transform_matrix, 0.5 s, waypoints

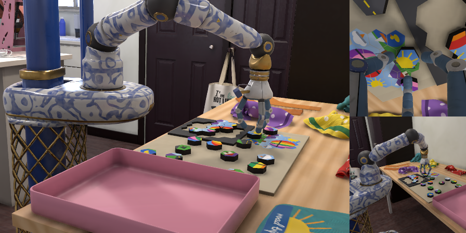R 592 -61 48, 0 1 -100, -29 96 1, 51, tips 0 -34 147, 29 17 147, -29 17 147. Base. Camera 565 -1330 382, -18 95 -24, 98 19 3
matrix: -0.957 -0.289 0.005 0.592 -0.289 0.957 0.009 -0.061 -0.007 0.008 -1.000 0.048; gripper: 0.051; thumb: 0.000 -0.034 0.147; index: 0.029 0.017 0.147; middle: -0.029 0.017 0.147
base: 0.000 0.000 0.000

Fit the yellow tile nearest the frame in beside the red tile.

matrix: -0.959 -0.283 0.006 0.593 -0.283 0.959 0.008 -0.062 -0.008 0.005 -1.000 0.041; gripper: 0.040; thumb: 0.000 -0.028 0.147; index: 0.025 0.014 0.147; middle: -0.024 0.014 0.147
